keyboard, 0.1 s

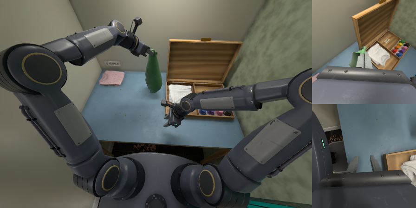R 58 595 293, -39 92 6, 15 0 99, 38. L -27 361 591, 60 65 48, 62 0 -78, 2. Base. Head 5 55. Camera 708, 0 82 57, 100 0 0

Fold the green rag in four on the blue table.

R> f1 s2 L> a3 f8 s4 e1 x1
